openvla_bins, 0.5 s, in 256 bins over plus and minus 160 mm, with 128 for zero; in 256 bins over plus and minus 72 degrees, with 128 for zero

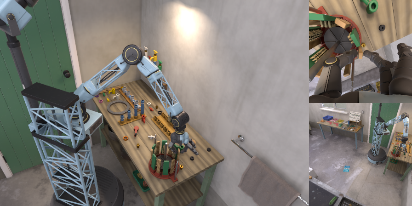R 163 318 1489, 4 80 60, 100 -5 0, 16, tips 0 -21 176, 30 108 169, 0 19 178, -30 112 167. Base. Camera 1291, 5 -80 -59

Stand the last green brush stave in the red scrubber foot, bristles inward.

129 108 115 128 128 128 35 128 127 128 128 135 122 128 128 128 128 131 125 128 128 128
